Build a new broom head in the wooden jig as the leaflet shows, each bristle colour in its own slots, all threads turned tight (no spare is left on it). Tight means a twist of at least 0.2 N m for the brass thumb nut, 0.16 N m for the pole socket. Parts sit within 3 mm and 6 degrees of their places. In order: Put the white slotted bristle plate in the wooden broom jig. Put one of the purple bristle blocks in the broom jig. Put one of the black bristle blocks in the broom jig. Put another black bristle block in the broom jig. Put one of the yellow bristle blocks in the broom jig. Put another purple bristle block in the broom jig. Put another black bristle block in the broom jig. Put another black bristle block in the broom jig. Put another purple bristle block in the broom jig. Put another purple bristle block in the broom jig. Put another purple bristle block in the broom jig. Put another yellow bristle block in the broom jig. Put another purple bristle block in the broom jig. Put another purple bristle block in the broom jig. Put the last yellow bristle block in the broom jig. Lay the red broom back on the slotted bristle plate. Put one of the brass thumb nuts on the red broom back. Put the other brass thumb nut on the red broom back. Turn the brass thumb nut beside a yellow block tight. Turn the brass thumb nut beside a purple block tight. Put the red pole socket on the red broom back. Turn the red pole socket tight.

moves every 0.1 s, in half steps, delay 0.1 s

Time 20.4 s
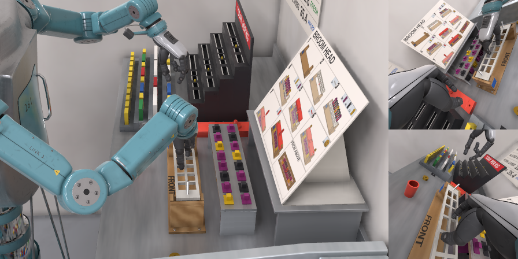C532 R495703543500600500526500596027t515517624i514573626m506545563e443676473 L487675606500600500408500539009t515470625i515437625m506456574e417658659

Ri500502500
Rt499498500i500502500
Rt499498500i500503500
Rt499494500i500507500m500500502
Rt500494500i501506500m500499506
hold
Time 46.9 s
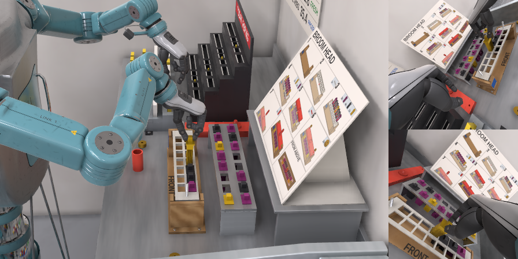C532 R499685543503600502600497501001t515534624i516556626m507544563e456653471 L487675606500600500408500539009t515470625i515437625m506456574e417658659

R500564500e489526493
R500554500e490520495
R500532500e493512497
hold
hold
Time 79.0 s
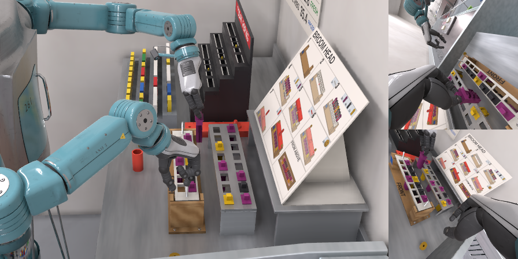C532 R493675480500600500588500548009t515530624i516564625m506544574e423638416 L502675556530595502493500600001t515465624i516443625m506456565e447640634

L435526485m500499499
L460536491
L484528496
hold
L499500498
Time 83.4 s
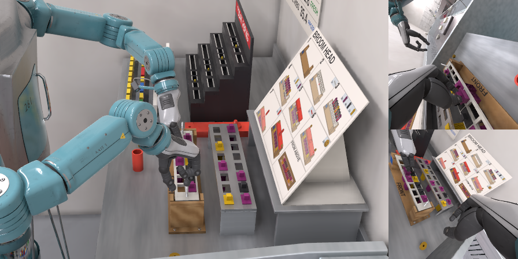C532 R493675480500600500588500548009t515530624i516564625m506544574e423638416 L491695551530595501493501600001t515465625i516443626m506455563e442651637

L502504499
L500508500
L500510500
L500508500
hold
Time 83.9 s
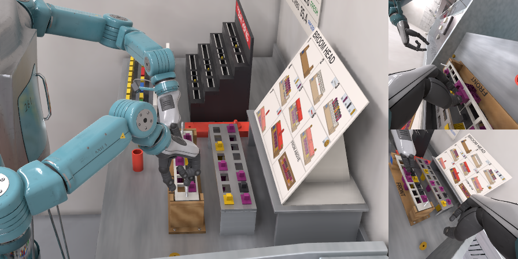C532 R493675480500600500588500548009t515530624i516564625m506544574e423638416 L491696551530595501493501600001t515465625i516443626m506455563e442652637

hold
L500498500
L498492501
L500492500
hold
L503500501
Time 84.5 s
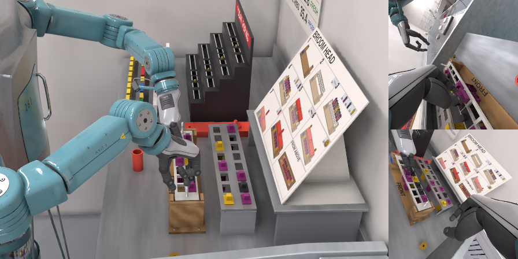C532 R493675480500600500588500548009t515530624i516564625m506544574e423638416 L491695551530595501493501600001t515465625i516443626m506455563e442651637

L501504502
L500508500
L500510500
L500508500
hold
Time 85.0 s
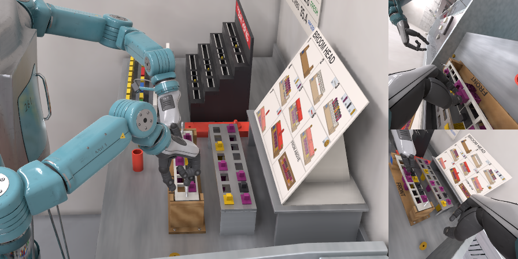C532 R493675480500600500588500548009t515530624i516564625m506544574e423638416 L491697551530595501493501600001t515465625i516443626m506455563e442652637

hold
hold
L500508500
L500516500t501493498i501506498
L500514500t500498499i500502499
Lt500501500i500499500
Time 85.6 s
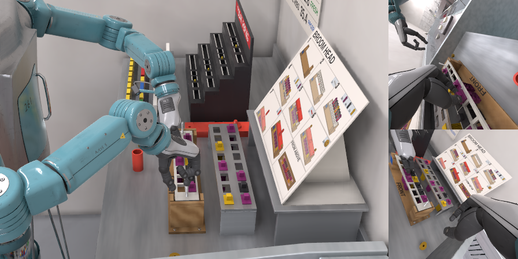C532 R493675480500600500588500548009t515530624i516564625m506544574e423638416 L491699551530595501493501600001t515465625i516443626m506455563e441653636

Lt500502500i500499500
L499496498t500502500i500498500
L500486500t500502500i499498500
L503474501t500505500i499494500m500500502
L514466512t500503500m500501505
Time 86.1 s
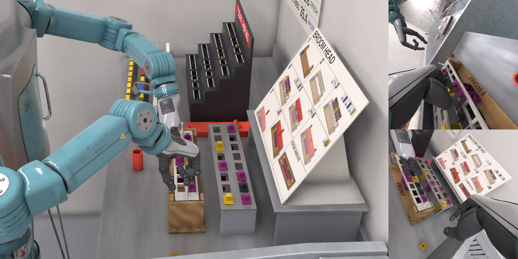C532 R493675480500600500588500548009t515530624i516564625m506544574e423638416 L491698551530595501493501600005t515468625i516440626m506455563e442653636

L528464527i500497500m500501504
L548474546m500501507
L564486560501502502500
L572494566i500500499m500500505
L574498565
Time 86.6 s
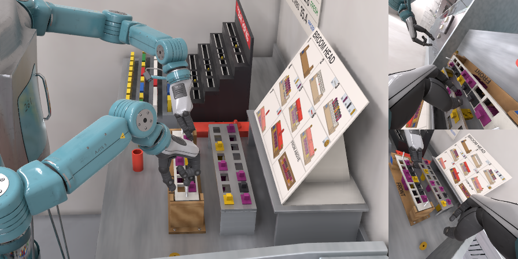C532 R493675480500600500588500548009t515530624i516564625m506544574e423638416 L503691562529596501494500600009t515471625i515436626m507457571e442648638

L575500567m500500502
L573502568
L572506566502502499500
L569512561
L551526546
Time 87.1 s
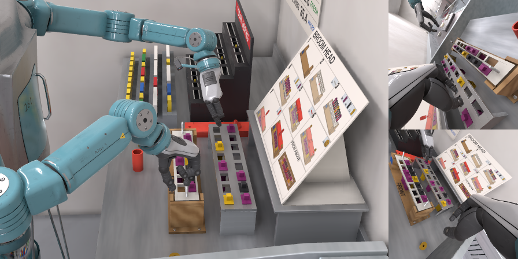C532 R493675480500600500588500548009t515530624i516564625m506544574e423638416 L522692579529596501495501600009t515471625i515436625m507457574e447646631

L532538530
L514538515
L505528504t500497500i500502500
L501516502t500494500i500504500
L500508500
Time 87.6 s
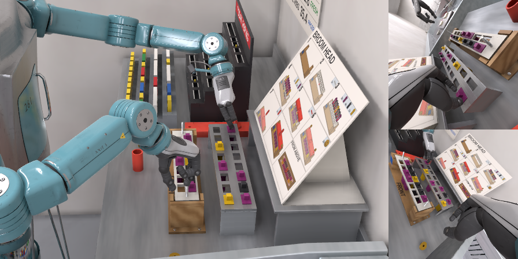C532 R493675480500600500588500548009t515530624i516564625m506544574e423638416 L528699585529596501495500600009t515470625i515436625m507457574e448648627

Lt500495500i500504500
Lt500495500i500504500
Lt500495500i501504500
Lt500497499i500502499
L500496500t501494497i501506497m500500498
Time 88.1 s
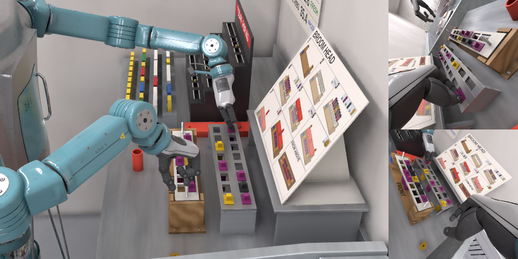C532 R493675480500600500588500548009t515530624i516564625m506544574e423638416 L528700585530595502495500600001t515464625i516440626m507457574e448648626

L500474500t501493497i501507497m500500497
L500444500t501492497i501508498e505470516
L501414502m500500497
L496400498m500500497
L474412483m500500497
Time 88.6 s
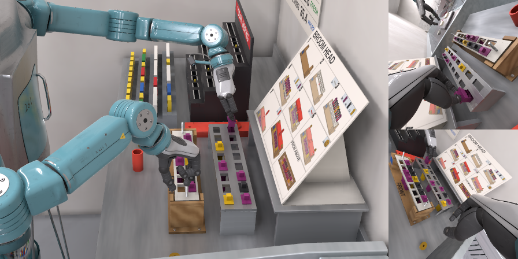C532 R493675480500600500588500548009t515530624i516564625m506544574e423638416 L528687585530595502495500600000t515463624i516441625m507457570e449641630

L444436468
L423464457m500500497
L412486450500498500500e472500550
L407498446e474500541
L407498446m500500497e477502532
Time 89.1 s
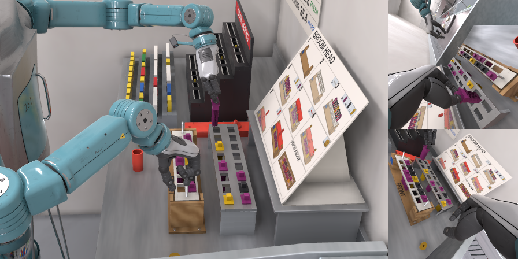C532 R493675480500600500588500548009t515530624i516564625m506544574e423638416 L513675576530595503494499600000t515463624i516441625m507456566e444639640

L408504448e483506522
L415512451499500503500e488508514
L435526462m500499499e491514508
L461538477498500501500e493518504
L482528490
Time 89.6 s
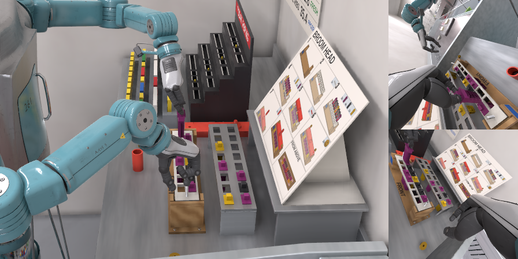C532 R493675480500600500588500548009t515530624i516564625m506544574e423638416 L491677564530595503493499600000t515463624i516441625m507456564e439641646

hold
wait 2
L500500500
hold
hold
L507502496495500499500
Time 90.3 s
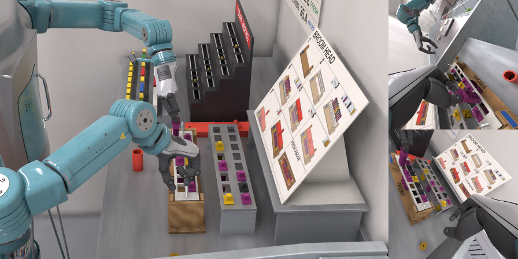C532 R493675480500600500588500548009t515530624i516564625m506544574e423638416 L489681562530595502493500600000t515463624i516441625m507455563e439642646

L514506492490500499500
L512506493491500501500
L505506497
L500510500
L500514500
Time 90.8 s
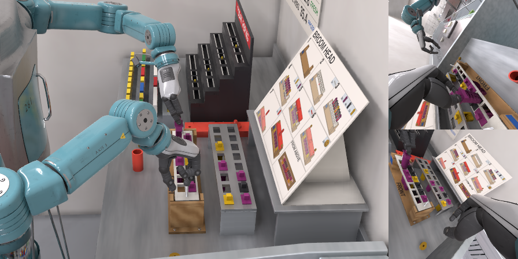C532 R493675480500600500588500548009t515530624i516564625m506544574e423638416 L491682561530595497493506600000t515463624i516441625m507455563e438645646

L501510502
L500504500
hold
hold
L500528500
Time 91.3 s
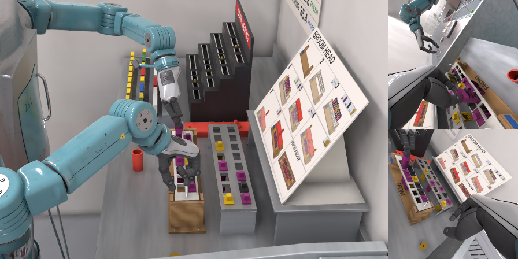C532 R493675480500600500588500548009t515530624i516564625m506544574e423638416 L491684561530595497493505600000t515463624i516441625m507455563e438645646

L500556500
L500566500
L500556500
L500534500
hold
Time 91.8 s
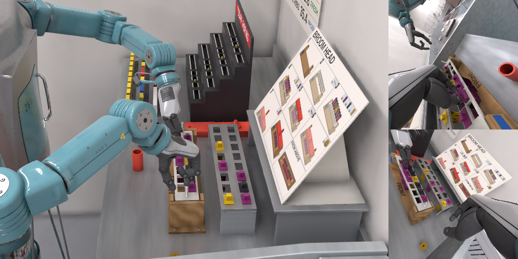C532 R493675480500600500588500548009t515530624i516564625m506544574e423638416 L491697561530595497493505600000t515463624i516441625m507455563e436652645

hold
hold
L500508500
L500514500t500495499i501506498
L500512500t500498500i500502500
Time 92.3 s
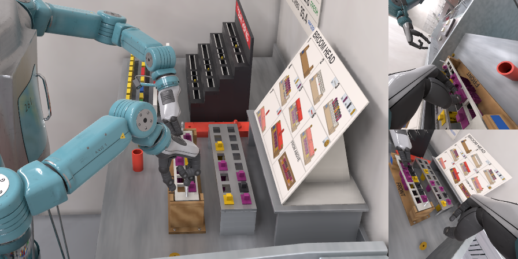C532 R493675480500600500588500548009t515530624i516564625m506544574e423638416 L491699561530595497493505600000t515463624i516441625m507455563e436652645

L500506500t500501500i500499500
Li500498500
L500496500t500502500i500498500
L500484500t500502500i499498500
L503472501t500503500i499497500
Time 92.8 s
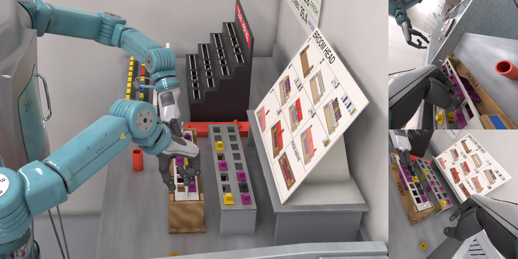C532 R493675480500600500588500548009t515530624i516564625m506544574e423638416 L491698561530595497493505600004t515466624i515438626m507455563e436652645

L517464501502500499500t500504500i500498500m500500502
L536462502m500501505
L564472499503502501500m500501504
L588488499505502501500m499501507
L598500500t500501500
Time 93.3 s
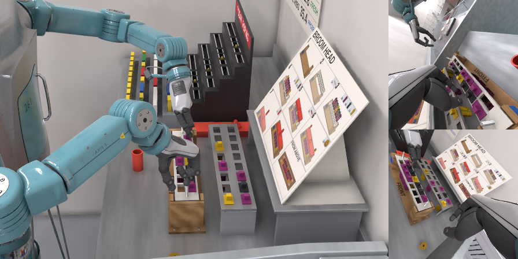C532 R493675480500600500588500548009t515530624i516564625m506544574e423638416 L503691561529596499494503600008t515469624i515436626m507457568e443648638

L593506500504500500500m499500505
L568524501504500500500m500500502
L539540500m500500502e514504461
L517540501502500499500
L505528501t500497500i500504500m500499502
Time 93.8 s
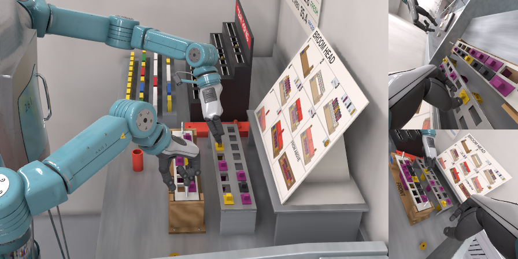C532 R493675480500600500588500548009t515530624i516564625m506544574e423638416 L519698561529596501495500600008t515470624i516436626m506457573e448648625

L500518500t500495500i500506500
Li500506500
Lt500495500i500507500
Lt500498500i501505500
Lt501497499i501505498m500500499
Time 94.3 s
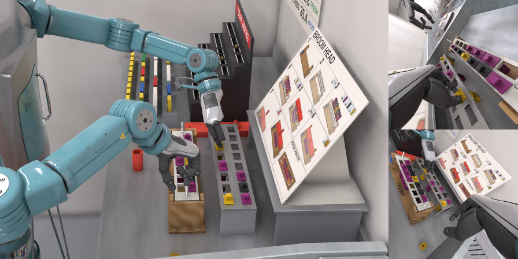C532 R493675480500600500588500548009t515530624i516564625m506544574e423638416 L519700561529596501495500600002t515466625i516442627m506456575e448649625

L500502500t501493497i502508496m500500497
Lt501492497
Lt501491497i501509497m500500497
L500486500m500500497
L500460500t501492498m500500497
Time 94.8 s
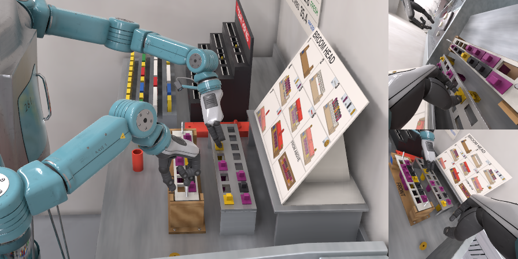C532 R493675480500600500588500548009t515530624i516564625m506544574e423638416 L519699561529596501495500600001t515465624i516443625m506456571e448649625

L500428500m500500497
L500402500
L484402505m500500497
L457422514
L433450524500498500500e473476568
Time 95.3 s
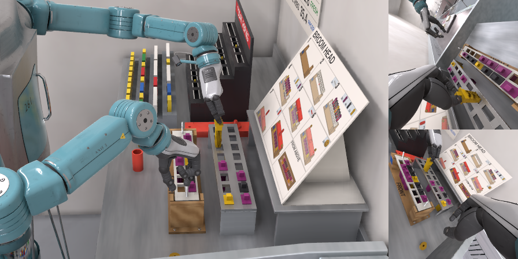C532 R493675480500600500588500548009t515530624i516564625m506544574e423638416 L516679562530596501495500600001t515466624i516443626m506456567e449641628

L414476531m500500497
L405496532
L404506530
L419518525499498503500m500499498
L446536519
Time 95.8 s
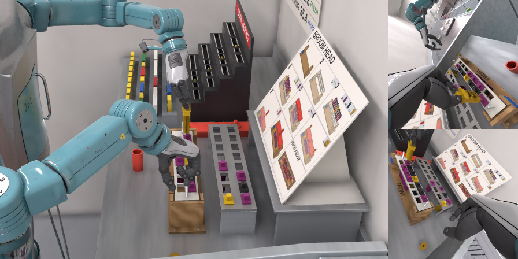C532 R493675480500600500588500548009t515530624i516564625m506544574e423638416 L492676570530595502493500600001t515466624i516443626m506455564e436640650

L473538509
L489520502
hold
hold
hold
hold
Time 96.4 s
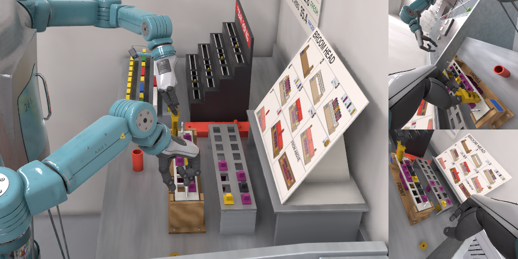C532 R493675480500600500588500548009t515530624i516564625m506544574e423638416 L488681571529596502493500600002t515466624i516443626m506455563e434642652

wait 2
L509504495
L514506489502502499500
L511506491
L505504497
L500510500
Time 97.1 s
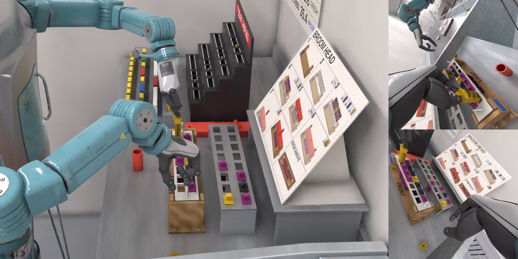C532 R493675480500600500588500548009t515530624i516564625m506544574e423638416 L490682570529596502494499600002t515466624i516443626m506455563e436643650

L500514500
L500512500
hold
hold
hold
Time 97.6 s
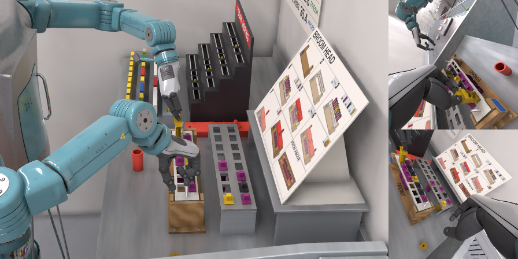C532 R493675480500600500588500548009t515530624i516564625m506544574e423638416 L490684570529596502494500600002t515466624i516443626m506455563e435644650

L500528500
L500556500e494518501
L500566500
L500554500
L498532501
